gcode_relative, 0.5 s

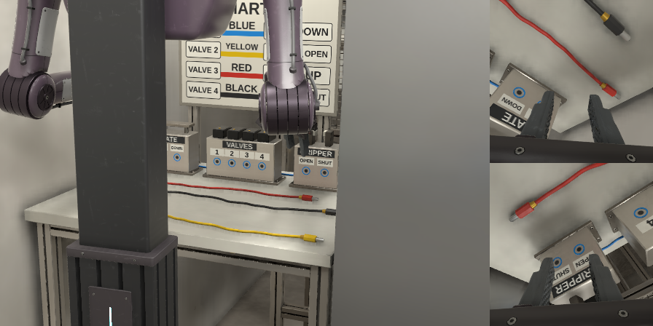R 474 -190 132, 55 -2 -84, 45 85 27, 38. L 473 239 115, 45 2 -89, -43 88 -19, 38. Base. Camera -1107 -499 478, 94 26 -24, 27 -96 1

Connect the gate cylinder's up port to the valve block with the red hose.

T1 G91 G1 X9.0 Y2.5 Z-18.4 A1.7 B4.2 C-19.7 S38.0
T2 G91 G1 X13.6 Y21.2 Z-19.8 A1.3 B4.4 C19.6 S37.5
